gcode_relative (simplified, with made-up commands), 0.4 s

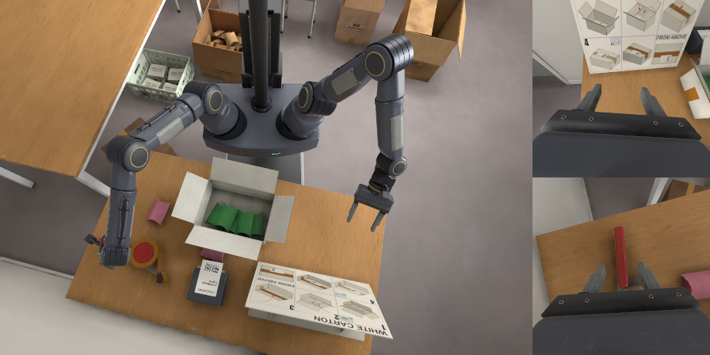R 555 -527 77, -19 -45 -87, -92 38 0, 58. L 479 339 213, 69 -28 -67, -38 -93 0, 71. Base. Camera 695 36 1226, -35 -1 -94, -1 100 -1

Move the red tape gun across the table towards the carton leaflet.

T1 G91 G1 X-3.7 Y-6.4 Z-38.7 A0.2 B0.0 C-0.8 S18.1
